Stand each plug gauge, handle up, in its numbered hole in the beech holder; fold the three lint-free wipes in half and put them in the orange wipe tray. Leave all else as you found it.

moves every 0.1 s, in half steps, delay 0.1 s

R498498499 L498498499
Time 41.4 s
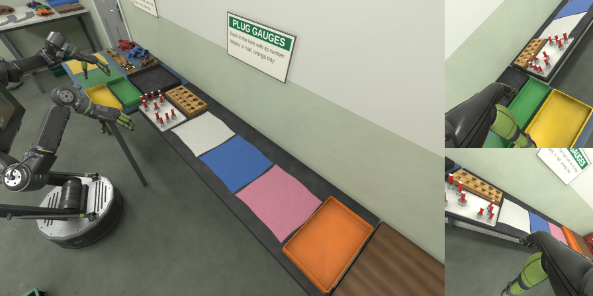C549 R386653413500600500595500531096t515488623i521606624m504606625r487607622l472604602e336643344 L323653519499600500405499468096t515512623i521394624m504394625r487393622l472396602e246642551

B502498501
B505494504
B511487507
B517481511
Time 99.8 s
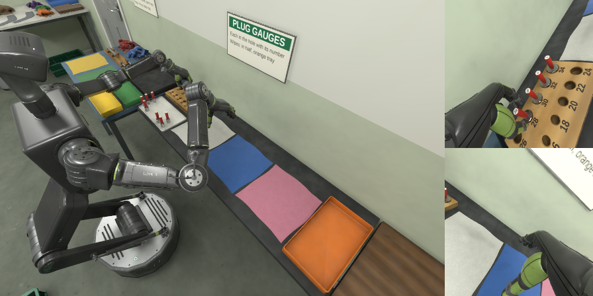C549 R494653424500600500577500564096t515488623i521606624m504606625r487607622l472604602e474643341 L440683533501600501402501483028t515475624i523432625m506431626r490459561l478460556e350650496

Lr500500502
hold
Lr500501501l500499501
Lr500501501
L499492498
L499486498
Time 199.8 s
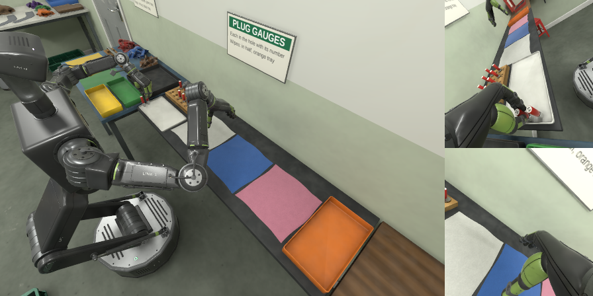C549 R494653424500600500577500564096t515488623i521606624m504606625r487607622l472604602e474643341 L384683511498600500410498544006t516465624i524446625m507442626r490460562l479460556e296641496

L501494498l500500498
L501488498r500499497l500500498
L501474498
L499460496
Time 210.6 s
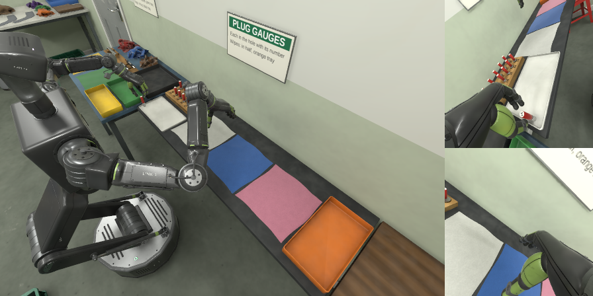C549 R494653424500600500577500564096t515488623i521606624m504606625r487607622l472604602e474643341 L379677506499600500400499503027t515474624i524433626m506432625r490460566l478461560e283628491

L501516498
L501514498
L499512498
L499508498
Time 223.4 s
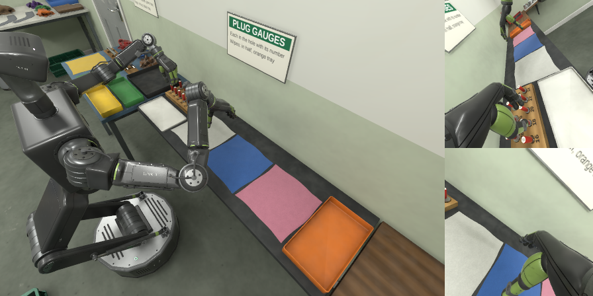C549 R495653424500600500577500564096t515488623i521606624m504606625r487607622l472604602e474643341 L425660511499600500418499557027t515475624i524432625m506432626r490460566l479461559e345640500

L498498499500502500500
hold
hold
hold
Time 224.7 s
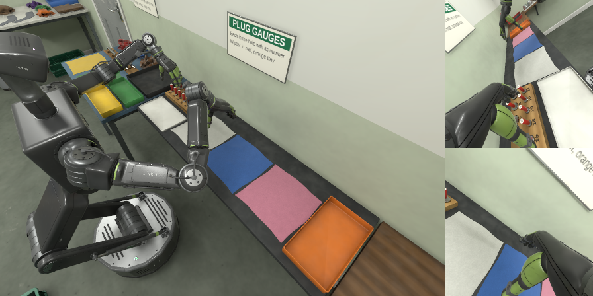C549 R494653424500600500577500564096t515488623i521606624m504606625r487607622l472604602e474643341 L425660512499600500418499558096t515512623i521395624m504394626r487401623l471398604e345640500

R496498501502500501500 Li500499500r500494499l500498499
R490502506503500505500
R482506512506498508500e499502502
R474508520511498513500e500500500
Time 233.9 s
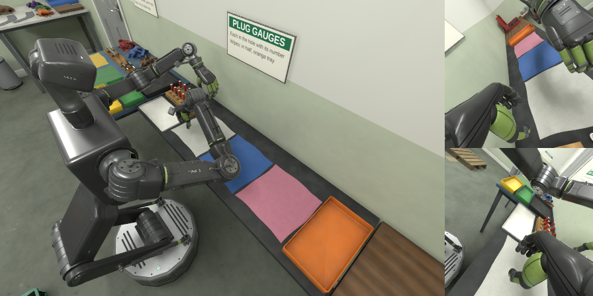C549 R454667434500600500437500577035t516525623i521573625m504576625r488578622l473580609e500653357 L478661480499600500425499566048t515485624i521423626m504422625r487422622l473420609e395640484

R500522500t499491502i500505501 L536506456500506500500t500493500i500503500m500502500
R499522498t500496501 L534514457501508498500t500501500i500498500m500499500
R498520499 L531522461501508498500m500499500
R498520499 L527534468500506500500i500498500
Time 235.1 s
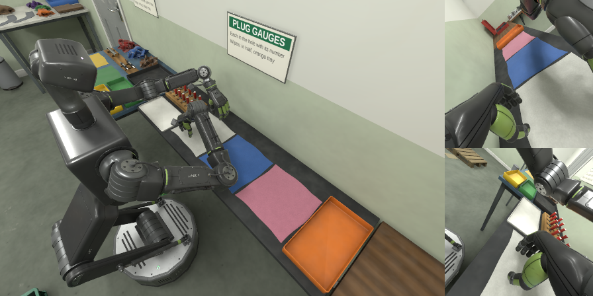C549 R453682435500600500437500577045t515517624i521577625m504577625r488578622l473580609e497661354 L491684465499600500435499576046t515484624i521423626m504422625r487422622l473420609e406649475

R498504499 L498510499
L499504498
hold
hold
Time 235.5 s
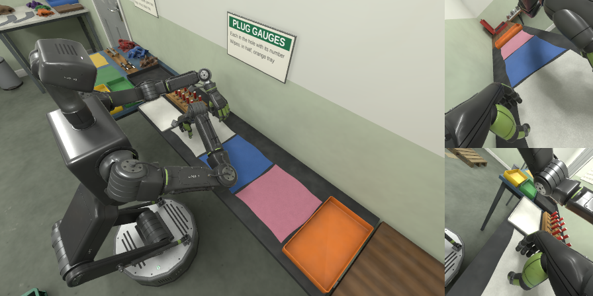C549 R453683435500600500437500577045t515517624i521577625m504577625r488578622l473580609e497662353 L491686465499600500435499576046t515484624i521423626m504422625r487422622l473420609e406650474

hold
hold
hold
L500498500
R498498499
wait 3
R500502500 L499502498
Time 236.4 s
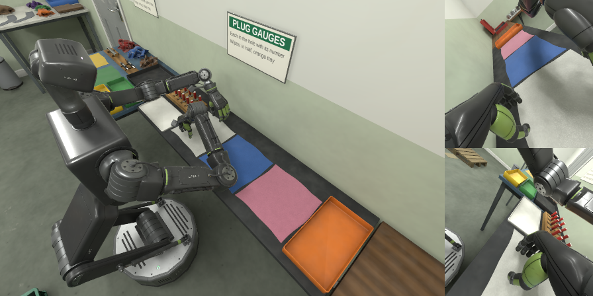C549 R453683435500600500437500577045t515517624i521577625m504577625r488578622l473580609e497662353 L491686465499600500435499576046t515484624i521423626m504422625r487422622l473420609e406650474

R500508500502498501500 L496506499
R498514499 L496512499502502501500
R498518499 L498516499
R498522501 L499518498
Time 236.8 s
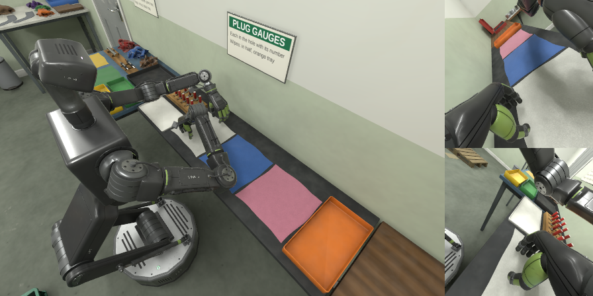C549 R453685436500600501436499577045t515517624i521577625m504577625r488578622l473580609e497663353 L491688465498600501436499577046t515484624i521423626m504422625r487422622l473420609e406651474

R498522501502498501500 L498518499
R498520501 L498518499
R500520500 L498516499501500498500
R498516499 L499512498
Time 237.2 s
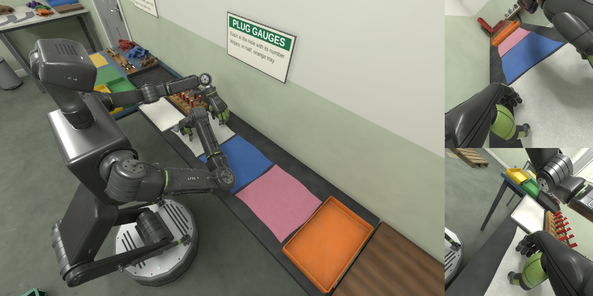C549 R453691436500600501435499576045t515517624i521577625m504577625r488578622l473580609e496666352 L490693465498600500436499577046t515484624i521423626m504422625r487422622l473420609e406653473

R498510499502500501500 L498508499
R499504498
hold
L499498498
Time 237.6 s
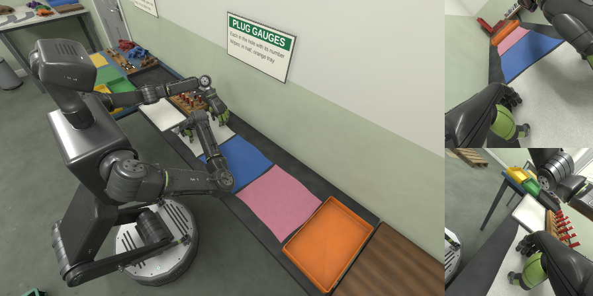C549 R453693436499600502435498576045t515517624i521577625m504577625r488578622l473580609e495667351 L490695465499600501436499577046t515484624i521423626m504422625r487422622l473420609e405654473

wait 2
R498500499 L499500498
R498502499 L499502498
R498504499 L498504499
R499506498 L498504499
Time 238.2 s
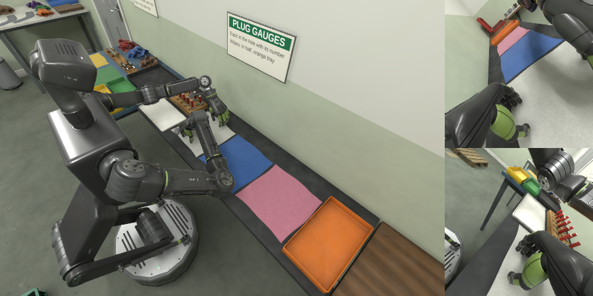C549 R453694436499600502435498576045t515516624i521577625m504577625r488578622l473580609e495667351 L490695465499600501436499577046t515484624i521423626m504422625r487422622l473420609e405655473

R499506498 L499504498
R501506498 L501506498
L500506500
hold
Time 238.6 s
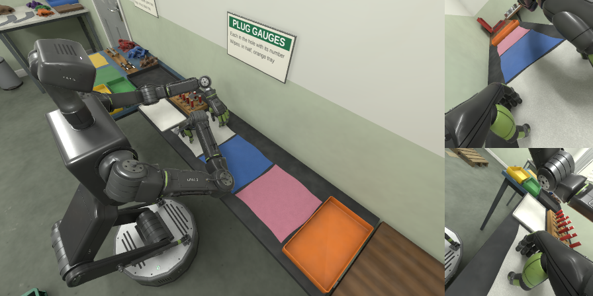C549 R453694436500600502435498576045t515516624i521577625m504577625r488578622l473580609e495667351 L490696465500600500436499577046t515484624i521423625m504422625r487422622l473420609e405655473

Li500499500
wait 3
L498504499i500499500
Lt499499500
Lm499501500
hold
Lm499501501
R499504498t500499500 Li500498501
Rt500501500r500495500l500496500 L498506499i500499500r500505500l500505500
Rt501507499i500496499m500499500r500494500l500494500 Lt501488499i500506500m500503500r500506500l500506500
Rt500501500i500499500m500501500r500497500l500498500 Lt502477496i500511498m500506499r500506500l500506500
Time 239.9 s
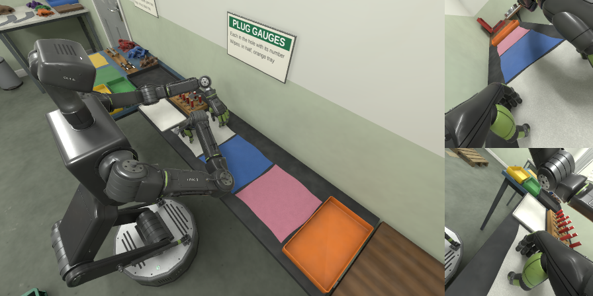C549 R453694436500600502435498576046t515516624i521577625m504577625r488577622l473579609e495667351 L490696465500600500436500577046t515484624i521423625m504423625r487423622l472421609e405655473

Rt501511499i500495500m500498500r500497500l500497500 Lt502472493i500514497m501507498
R498506499t500503500i500498500m500497500r500501500l500501500 L498504501t502480494i500512497m500509498r500504500l500504500
Rt501510499i500496500m500498500r500498500l500497500 Lt500496499i500504500m500508499r500505500l500505500
R498504501t500499500i500501500m500498500r500501500l500501500 L496504501t499506503i500500501m500506500r500506500l500506500
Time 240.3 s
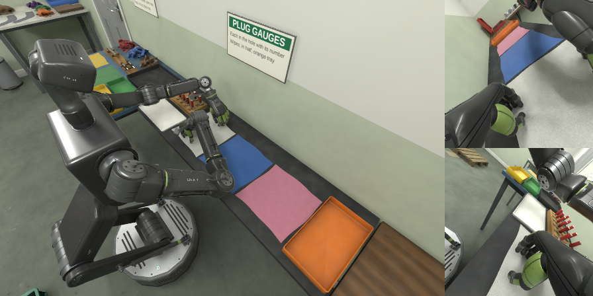C549 R453694436500600502435498576041t515518624i521573625m504575625r488573622l473575609e495667351 L491696465500600500436499577011t517458619i521437623m504427624r487429622l472427609e405655473

Rt501511499i500495500r500496500l500496500 Lt499510504i500497502m500503501r500505500
Rt500501500i500501500m500501500r500501500l500501500 Lt499508503m500503501r500504500l500504500
Rt500512499i500495499m500498500r500496500l500496500 L497506503t499506502
Rt499500500i500501500r500501500l500501500 Li500498501
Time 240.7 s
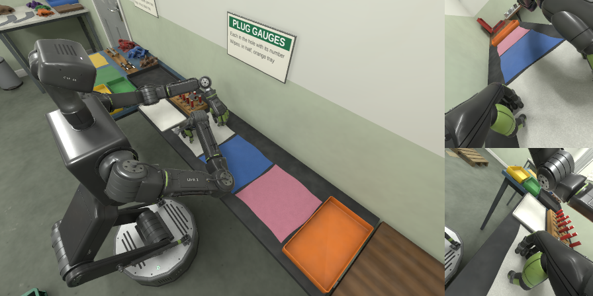C549 R453694436500600502435499576039t515518624i521570625m504574625r488571622l472573609e495667351 L491696465500600500436500577018t516466622i521436624m504430625r487436622l472433609e405655473

Rt500513498i500494499r500496500l500496500 Lt500504501i500497501m500502500r500499500l500499500
Rt502525494i500489498m500495499r500497500l500497500 L495506503t500507501i500494501m500500501r500494500l500495500
Rt500507499i500499500m500499500 Lt500509501i500493501m500498500r500492500l500492500
Rt500497501i500506501m500500501r500503500l500503500 Lt500509501i500493501r500493500
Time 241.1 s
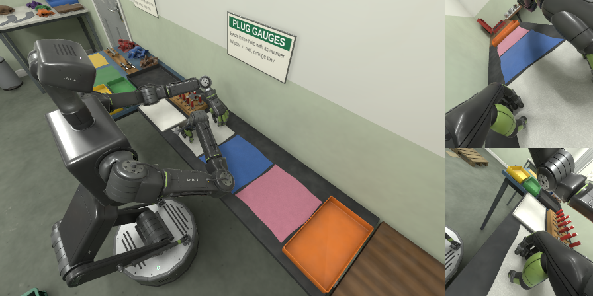C549 R453694436500600502435498576028t515525623i521565624m504571625r488569622l472571609e495667351 L491696465500600500436500577022t515469623i521436625m504430625r487435622l472433609e405655472

R499502498m500502501 Lt499509501i500493501m500499500
Rt499493502i500504501m500502501r500499500l500499500 Lt499506502i500495501m500502501r500501500l500501500
Rt500500501i500498500m499500500r500494500l500494500 L498506499t499506502l500501500
R501506498t501505499i500494499m500498499 Lt500498500i500501500m500501500r500506500l500505500
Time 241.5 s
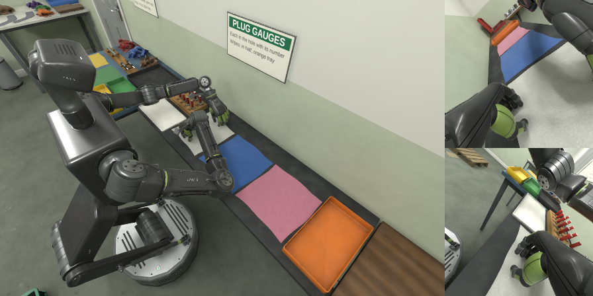C549 R453694437499600503435498576026t515529623i521569625m504571625r488570622l472572609e495668351 L490696465500600500436500577029t515474624i521432625m504428625r487428622l472427609e405655473

Rt501507498i500493499m500497499 L498506501t501490498i500507499m500502499r500506500l500505500
Rt501508498i500494499m501497499r500498500l500498500 Lt501484496i500511498m500504499l501505500
Rt501515495i500492498m500495499 Lt502477492i499515496m500506498
R498504499t502518494i499490497m500495499 Lt502478491i499517495m500507498r500502500l500502500
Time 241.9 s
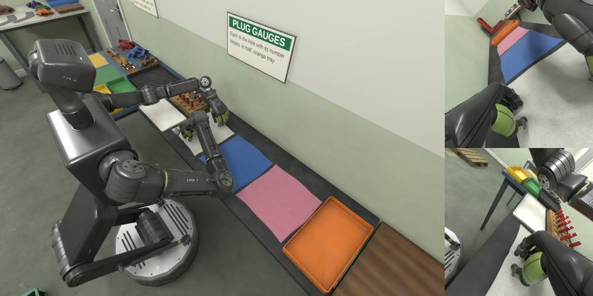C549 R453694436499600502435498576018t516533622i521564624m504568624r488564622l472566609e495668351 L491696464500600500436499577021t516467623i521431625m504431625r487435622l472432609e405655472

Rt502519492i499487496m500493498r500498500l500498500 Lt502484493i499514496m500506498r500502500l500502500
Rt501511496m500495499r500497500l500497500 Lt501492497i500507498r500502500l500503500
R501504496t500504499i500492498m500498500r500497500 Lt500497500i500506499m500502501r500503500l500503500
R501506496t500502500r500497500l501497500 L498504499t500499501r500503500l500503500
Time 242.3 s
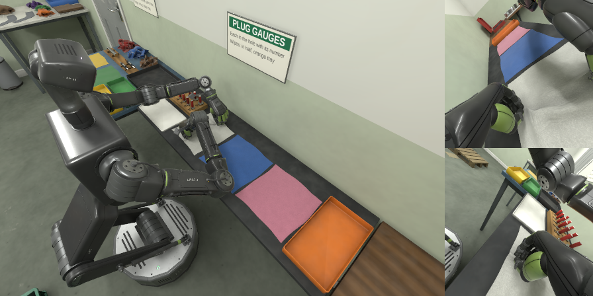C549 R453694437499600503435497576000t516547618i520560624m504562623r488562622l472564609e495668351 L490696465499600500436499577000t517453618i520440623m504438623r487437622l472435609e405655473

Rt500501501i500493499m500498501 Lt500501501r500503500l500503500
Rt500503499i500491498m500497500r500498500l500498500 L498506499t500498500i500507499m500502500r500503500l500503500
Rt501511495i500487496m500495499r500498500l500498500 Lt500498500
Rt502516493i500485495m500493498r500497500l500497500 Lt500495498i500507498m500502499r500502500
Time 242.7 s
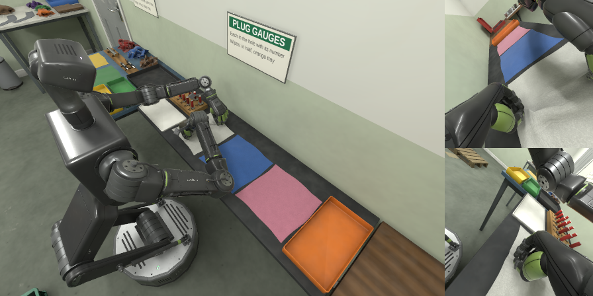C549 R453694437499600503435497576001t516545620i521559624m504562624r488559622l473561609e495668351 L491696465500600500436500577000t517454620i520442624m504439624r487441622l472439609e405655472

R501506496t502518492i499484494l500498500 Lt502484492i500513495m501505498r500502500l500502500
Rt502518491i499483494m501493498l500498500 Lt502481490i499515494m501506498
Rt502518491i499481493m501493498r500498500l500498500 L496506499t502481490
Rt502518490m501493497r500498500l500498500 Lt502481490i499516494m500507498r500501500
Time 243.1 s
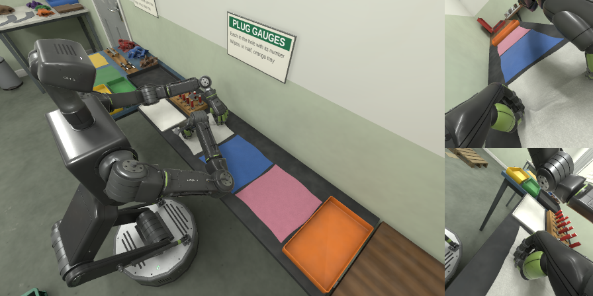C549 R453694437499600503435497576000t517548619i521559625m504559624r488556622l472558609e495668351 L491696465500600500436500577000t517453620i521442624m504440624r487443622l472441609e405655472

R501506496t502518490i498480492m500493497r500498500l500498500 L498504499t502483491i500514494r500502500l500501500
Rt502519490m500493498r500498500l500498500
Ri498480492m500494498 Lt503483491i499515494m500508497l500502500
R501506496t503520490r500498500l500498500 Lt503483491r500501500
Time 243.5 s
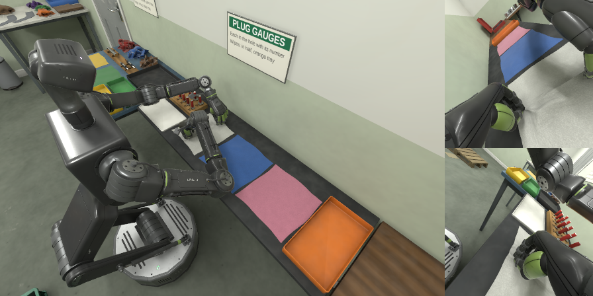C549 R453694437499600503435497576000t516548620i519558625m504556624r488554622l472556609e495668351 L490696465500600500436499577000t516450619i521444624m504440624r487445622l472442609e405655473

Rt503520489i500479492m501493497 L498506499i498516493
Rr500498500 Lt503482491m501509497r500501500l501501500
Rt503521488l500499500 Li499517493r500501500
Ri504479491m500493497 Lt504482490
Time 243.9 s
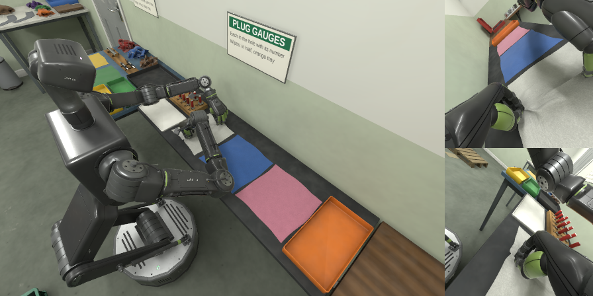C549 R453693437499600503435497576000t514548620i516557625m504555624r488552622l472554609e495667351 L490696465500600500436499577000t515450619i519444625m504441624r487446622l472444609e405655473

Rl500499500 Lt504481490r500501500l500501500
Rt505522488r500499500 Lt503481489i499518492
Lr500501500
R501504496 L498504499m500509496l500501500
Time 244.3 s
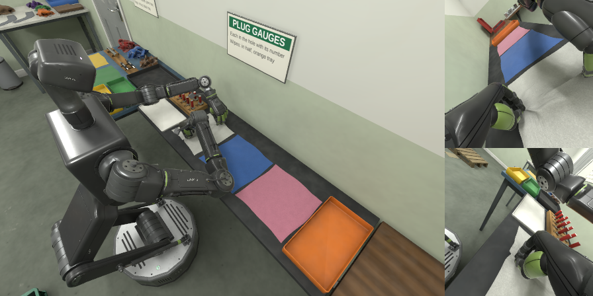C549 R453693437499600503435497576000t514548620i516557625m504555623r488551622l472553609e495667351 L490696465500600500436500577000t516450619i523445625m505441624r487447622l473445609e405655473

R501500496 L498500499i495512494r500501500
R502492494i504478491 L498492499
R502484494l500499500 L499480498t504486492i496508496
R499474496 L499470498i497509496
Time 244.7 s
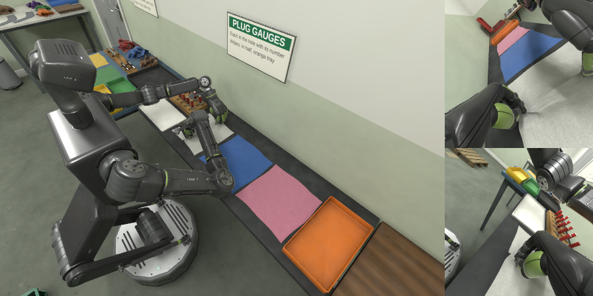C549 R453693437499600502435498576000t514548620i516557626m504553623r488551622l472553609e495667351 L490696465499600501436499577000t515444617i523452622m504443624r487448622l472446609e405655473

R499474498t506523487m501495498r500499500 L498474499t501512507i498497503m500502501r500505500l500505500
R499484498 L498486499m500502502
Lt501510506i499500501m500503501
Lm500505500r500500499l500501500
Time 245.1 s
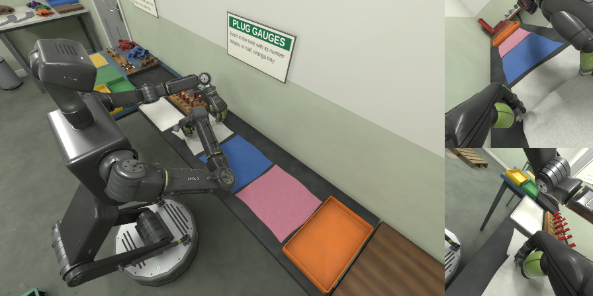C549 R453689436499600502435498576000t514548621i516557626m504552623r488550622l472552609e496665352 L490691465499600501436499577000t513447620i522450625m504444625r487451622l472449609e405653473

Lt503506503i499501500m501502499r500497500l500497500
Lt502506501i500501500m501502499
Lt502507502i500499501m500500499r500496501l500496500
Lt501518503i502489502m500492500r500491501l498490502
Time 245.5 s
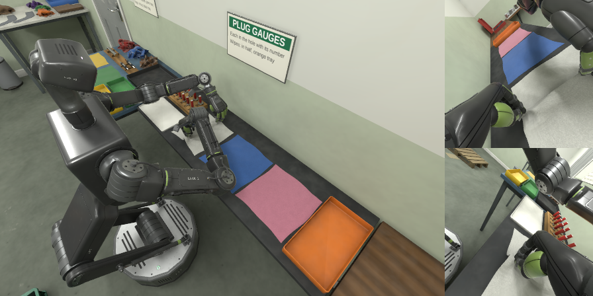C549 R453689436499600502435498576000t514548621i516557626m504552623r488550622l472552609e496665351 L490691465499600501436499577000t512448621i521450625m504444626r487450622l472449609e405653473

Lt501531503i502474503m500481501r500480501l497478502
Lt501540502i502472501m499476501r500470500l499475501
Lt500528500i500475499m500484499r500477499l501481499
Lt500515500i499486497m500489499l501490499
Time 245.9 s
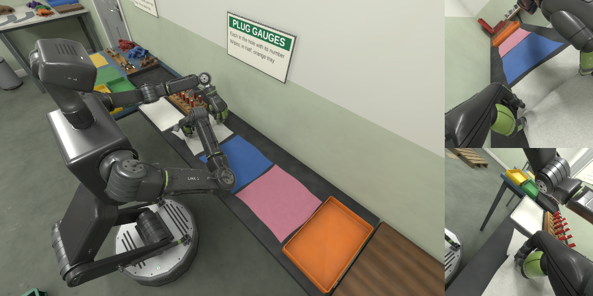C549 R453689436499600502435498576000t514548621i516557626m505552623r488550622l472552609e496665351 L490691465499600501436499577030t513475624i523431629m503428627r487431623l470429611e405653473

Lt501505500r500495499l502493498
Li499497499
Lt501500500i499499499r500499500
Ri503478491 L499496498
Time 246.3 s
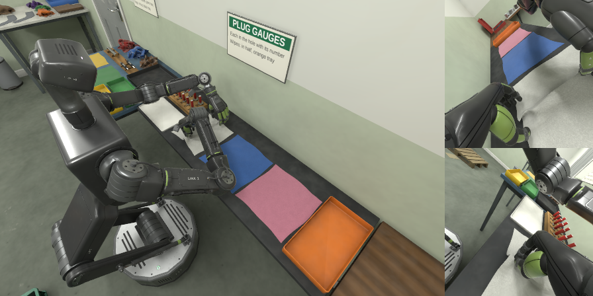C549 R453689436499600502435498576000t514548621i516557626m505552623r488550622l472552609e496665351 L490691465499600501436499577057t514490623i522417626m503417626r487417622l472417609e405653473

L497496495t501499501i499501499m501500499
hold
Rm500496498l501499500
L499498498
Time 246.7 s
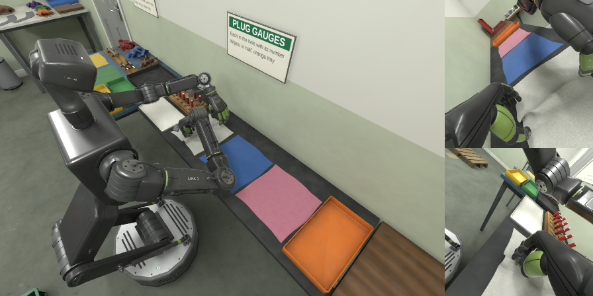C549 R453689436499600502435498576000t516552619i523553625m505551623r488550622l472552609e496665351 L490691465499600501436499577056t515489624i521418625m504417625r487417622l472415609e405653474

Rr500499500 L499498496
Rt504520489r500501500l500502500 L497498495
Rl500502500 L497496495
L497496495
Rt503515492i496484493m500497499
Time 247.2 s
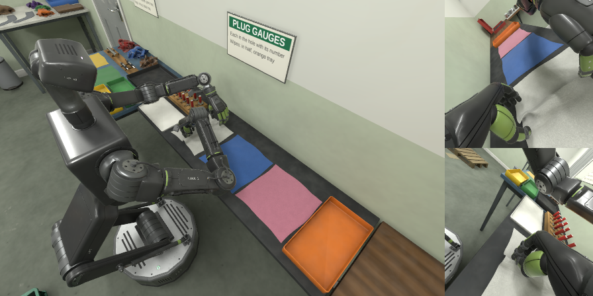C549 R453689436499600502435498576000t515552620i524553625m504551623r488550622l473552609e496665351 L490691464499600501436499577056t515488624i521418625m504417625r487417622l472415609e405653474

Rt501507496i497489496m500499500 L499498496
Rt500499499i498493498m500501501
Rt499491502i498497500m499503502
Rt499492502i499498500 L497496495
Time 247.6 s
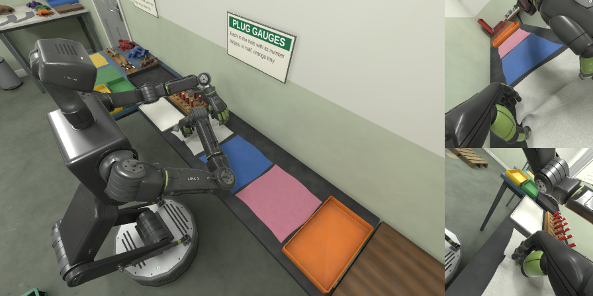C549 R453689436499600502435498576000t515550620i523554626m504552623r488551622l473553609e496665351 L490691464499600501436499577056t515488624i521418625m504417625r487417622l472415609e405654474

hold
Rm500501500 L498500499
Rt501506498i499495498m501498499 L498504499
Rt503519491i499488494m501495497 L499508498
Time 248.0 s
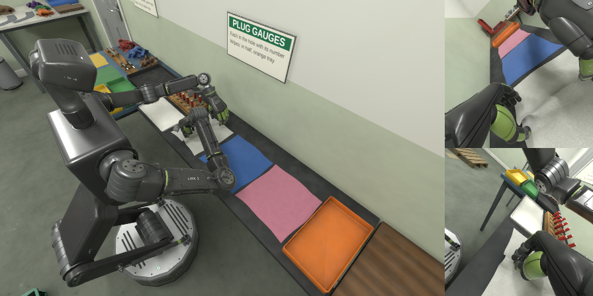C549 R453689436499600502435498576000t514543622i522553626m503555625r488551622l473553609e496665351 L490691463499600501436499577056t515488624i521418625m504417625r487417622l472415609e404654474

Rt504527485i498484491m501492496 L499510498
Rt503517491i498490495m500495498 L499510498
Rt502506497i500495498m500498499 L499510498
Rt503487503i505503502m500500501 L498508499
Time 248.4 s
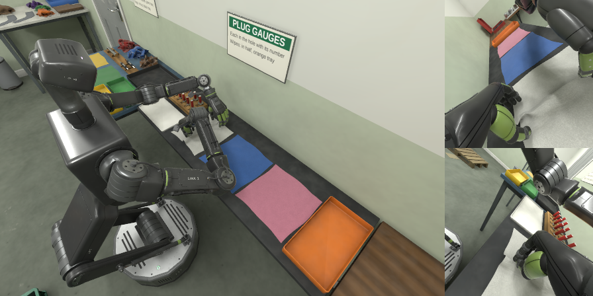C549 R453689436499600502435498576000t510549619i517552625m504554625r488551622l473553609e496665351 L490693463499600501436499577056t515488624i521418625m504417625r487417622l472415609e404655473

Rt501491504i502502502m500497501 L498504499
Rt500491503
Rt500496502i500499500
Rt501499501
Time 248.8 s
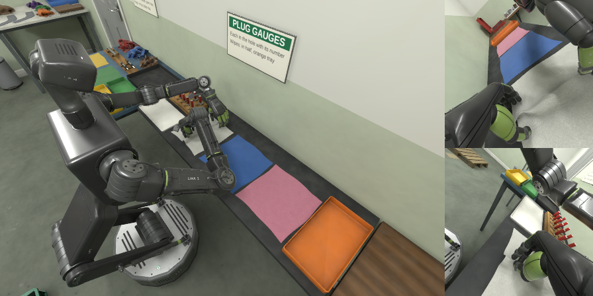C549 R453689436499600502435498576000t513540623i523554627m504552626r488551622l473553609e496665351 L490695463499600501436499577056t515488624i521418625m504417625r487417622l472415609e404656473

Ri499499500m500499500
Ri499499500
Rt501502501 L499498498
Ri499499500 L499502498
Rt501503501 L498504499
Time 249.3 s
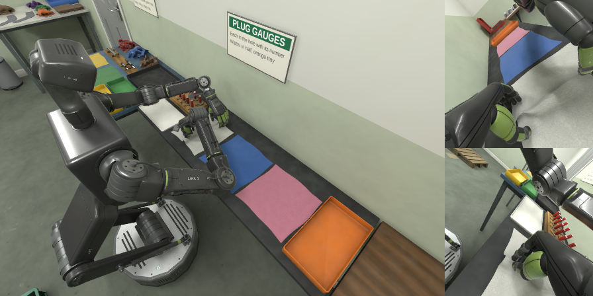C549 R453689436499600502435498576000t514539624i522552626m504551626r488551622l473553609e496665351 L490695463499600501436499577056t515488624i521418625m504417625r487417622l472415609e404656473

Rt502508498i499494498m501498499 L500506500
Rt502515494i499491496m501496497 L501506498
Rt503518492i499490495m501495497 L499506498
Rt502513495i499493497m500497498
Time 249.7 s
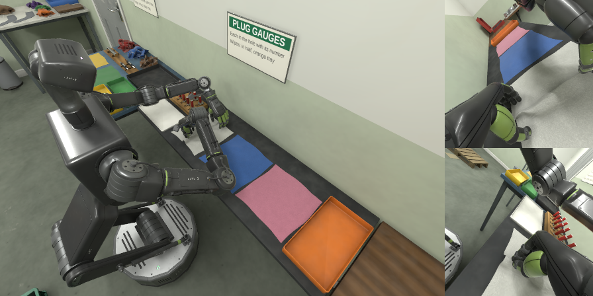C549 R453689436499600502435498576000t514542624i521549625m504549625r488551622l473553609e496665351 L490696463499600501436499577056t515489624i521418625m504418625r487417622l472415609e404656473

Rt502508496i499497498m500498499 L498508499m499500501
Rt501501499i500501500m499500500 Li500499501
Rt501501499i500502500
L498506499t500497500i500501500r500506500l500506500
Rm501500500 Lt501487499i500506500m500503500
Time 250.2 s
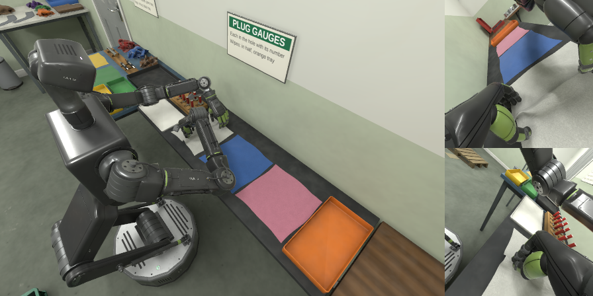C549 R453689436499600502435498576000t513540624i521548625m504549624r488551622l473553609e496665352 L490696463500600501436499577056t515489624i521419626m504418625r487417622l472415609e404656473

Rm501500500 Lt501477497i500511499m500506499
Ri501502500 L498508499t502474496i500513499m500507499r500503500l500502500
Lt501482496i500514498m500508499r500505500l500505500
Lt499514502i500499500m500498501r500498500l500498500
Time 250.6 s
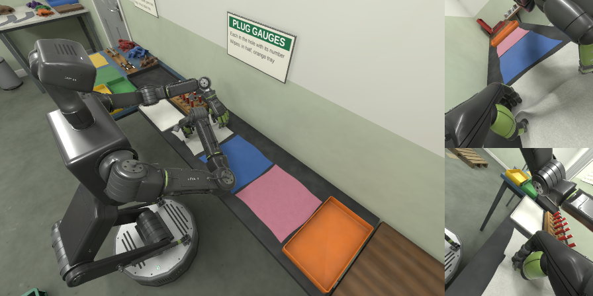C549 R453689436499600502435498576000t513540624i521548625m504549625r488551622l473553609e496665351 L490696463500600500436500577032t516470622i521423625m504423624r487423622l472421609e404656473

hold
L498498499500500500500i500494500m500496501
Lt500509501
Lt500507500i500498500m500499500
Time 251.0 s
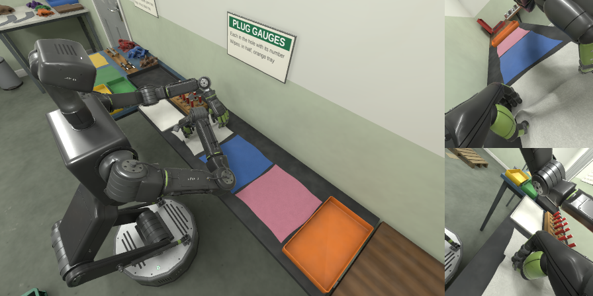C549 R453689436499600502435498576000t513540624i522548625m504549625r488551622l473553609e496665352 L490696463500600500436500577043t515480624i521422625m504423625r487422622l472420609e404656473

Lt500506500i500501500
hold
Lt500504501
hold
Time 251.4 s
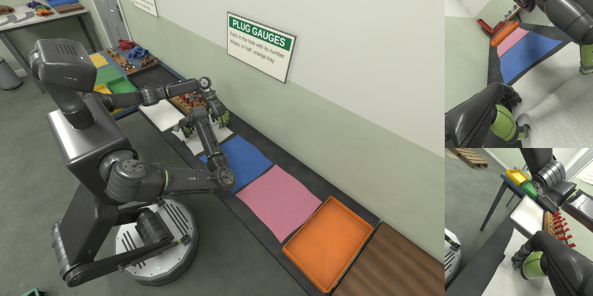C549 R453689436499600502435498576000t513540624i522548625m504549625r488551622l473553609e496665352 L490696463500600500436500577049t515486624i521421625m504422625r487421622l472420609e404656472

Rt501501499i501504501m500501501r500502500l499501500
Rt500491500i501514503m499510501r499511501l499509501
Rt500478500i501524503m500521502r499523501l498519502 Lt500502500
Rt500473500i501530501m500524500r500526500l501527500
Ri499522499m500522499r501518499
